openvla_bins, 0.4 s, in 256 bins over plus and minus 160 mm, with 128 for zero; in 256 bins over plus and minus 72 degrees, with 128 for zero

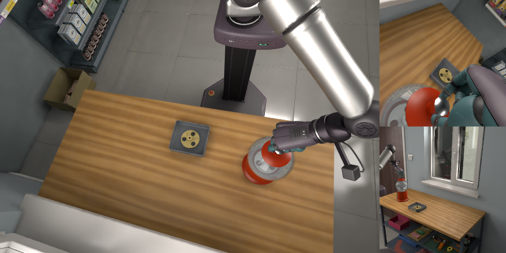R 270 71 603, 14 35 92, -99 -2 16, 12, tips 14 28 124, 15 66 126, 7 44 64, -10 41 57, -21 41 52. Base. Camera 939, -14 -34 -93

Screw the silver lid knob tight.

128 128 128 132 137 152 0 128 123 129 127 132 130 128 128 128 128 129 127 128 129 127 128 128 128
